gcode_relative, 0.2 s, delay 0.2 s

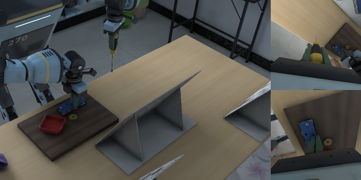R 467 -15 840, 0 -1 -100, 100 0 0, 2. L 436 222 1023, 1 0 -100, 37 -93 1, 29. Base. Camera 1439 -730 1895, -52 58 -63, 70 71 8

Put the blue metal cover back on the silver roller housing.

T1 G91 G1 X0.1 Y0.1 Z-2.4 A0.0 B0.0 C0.0 S0.0
T2 G91 G1 X0.0 Y0.0 Z0.0 A0.0 B0.0 C0.0 S0.0
